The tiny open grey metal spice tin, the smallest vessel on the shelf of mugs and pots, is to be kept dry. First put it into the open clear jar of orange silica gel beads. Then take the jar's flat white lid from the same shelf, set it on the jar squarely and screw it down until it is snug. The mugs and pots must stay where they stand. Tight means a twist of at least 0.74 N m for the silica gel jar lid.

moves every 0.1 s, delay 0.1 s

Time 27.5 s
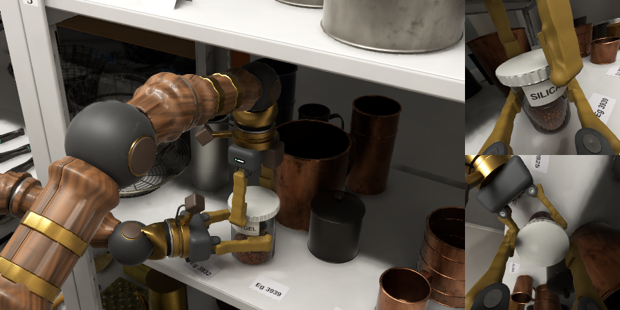C531 R510643439500600500553500585083e466574372 L514653440595509530530499405074e387629434

hold
hold
hold
hold
hold
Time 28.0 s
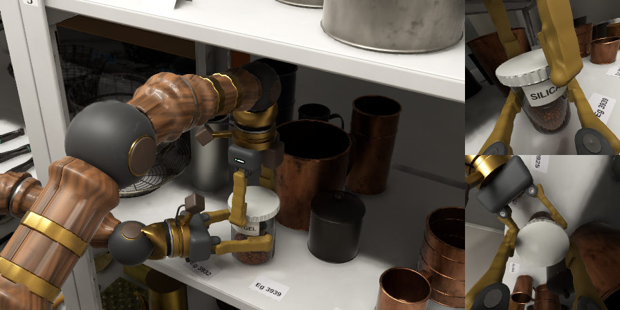C531 R510643439500600500553500585083e466574372 L514653440595509530530499405074e387629434

hold
hold
hold
hold
hold
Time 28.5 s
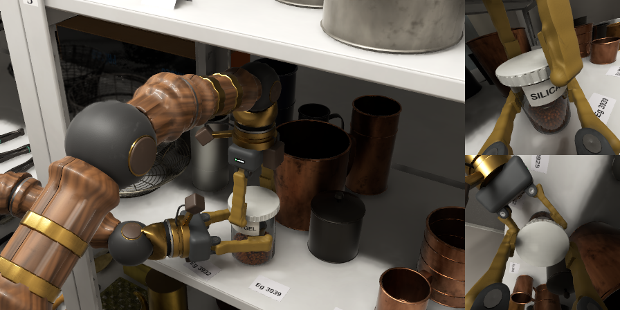C531 R510643439500600500553500585083e466574372 L514653440595509530530499405074e387629434

hold
hold
hold
hold
hold
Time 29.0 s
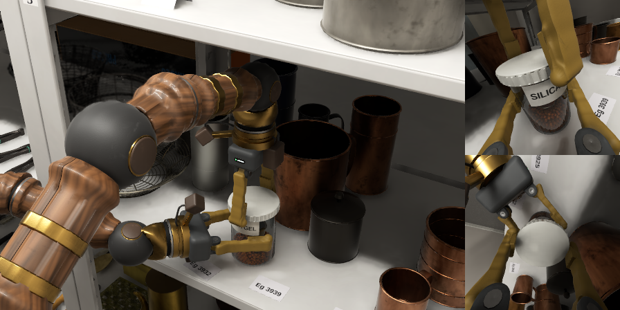C531 R510643439500600500553500585083e466574372 L514653440595509530530499405074e387629434

hold
hold
hold
hold
hold
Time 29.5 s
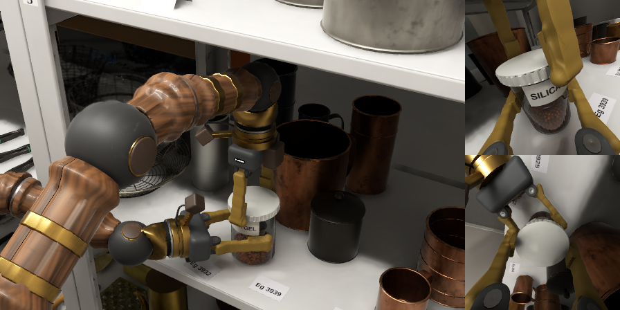C531 R510643439500600500553500585083e466574372 L514653440595509530530499405074e387629434

hold
hold
hold
hold
hold
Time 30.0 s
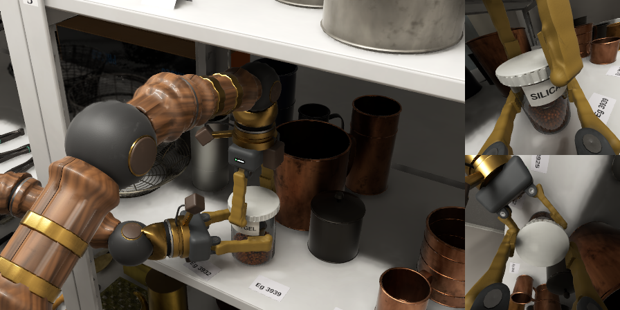C531 R510643439500600500553500585083e466574372 L514653440595509530530499405074e387629434

hold
hold
hold
hold
hold
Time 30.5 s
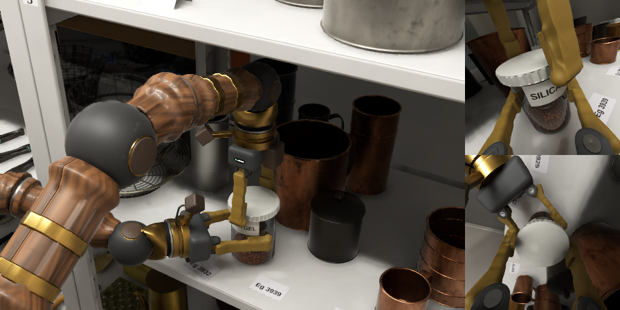C531 R510643439500600500553500585083e466574372 L514653440595509530530499405074e387629434

hold
hold
hold
hold
hold
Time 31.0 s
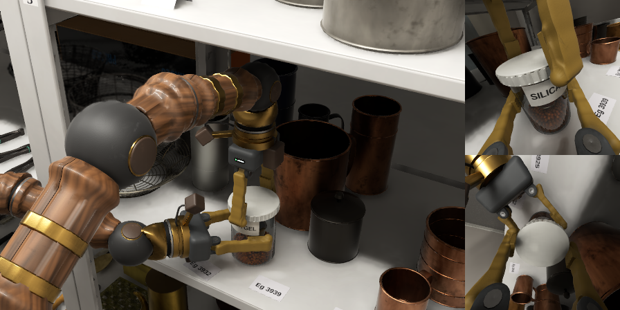C531 R510643439500600500553500585083e466574372 L514653440595509530530499405074e387629434

hold
hold
hold
hold
hold
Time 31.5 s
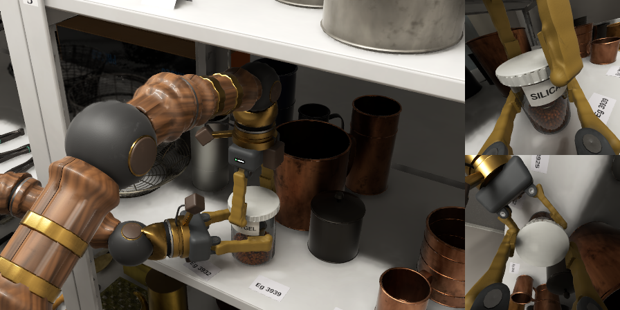C531 R510643439500600500553500585083e466574372 L514653440595509530530499405074e387629434

hold
hold
hold
hold
R492508489498503502517 L498499499501496501525
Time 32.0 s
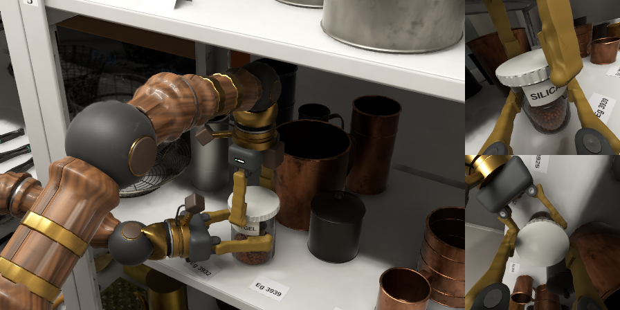C531 R510643439500600500553500585083e466574372 L514653440595509530530499405074e387629434

hold
R493508489497503502500
L498498498500498500500
R494508489 L498498498
hold
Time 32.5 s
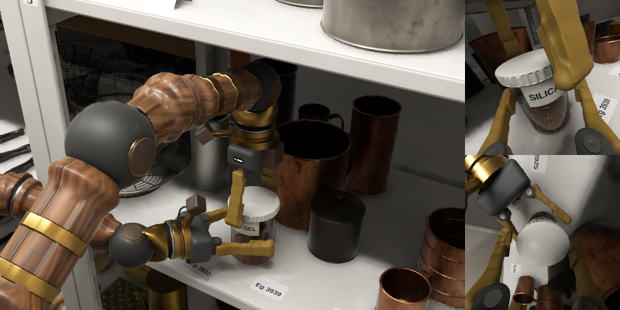C531 R510643439500600500555500584100e466574372 L514653440594509533533500406099e388628433

R493505488
R492497488
R493488483498500501500 L495498497
R493481471500500501500 L490497495
R493482455500500500500 L480496492
